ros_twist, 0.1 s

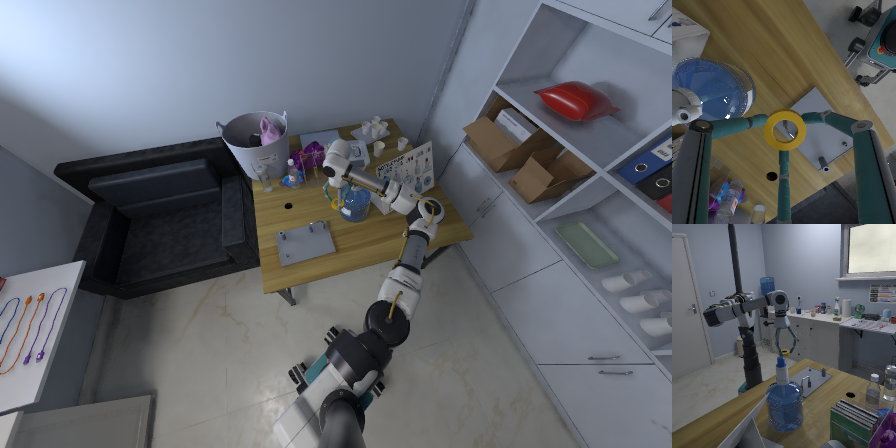R 522 -506 286, 1 1 -100, 13 99 1, 53, tips 0 -31 198, 29 17 199, -28 17 199. Base. Head -43 57. Camera 53 -58 1125, 39 -36 -85, -68 -73 0

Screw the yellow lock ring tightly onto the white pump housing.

twist: {linear: {x: 0.062, y: -0.209, z: 0.162}, angular: {x: 0.03, y: 0.02, z: 1.17}}
gripper: {position: 0.038}
thumb: {thumb_x: 0.000, thumb_y: 0.000, thumb_z: 0.000}
index: {index_x: 0.000, index_y: 0.000, index_z: 0.000}
middle: {middle_x: 0.000, middle_y: 0.000, middle_z: 0.000}
cmd_vel: {linear: {x: 0.000, y: 0.000}, angular: {z: 0.00}}
head: {pan: 0.00, tilt: 0.00}
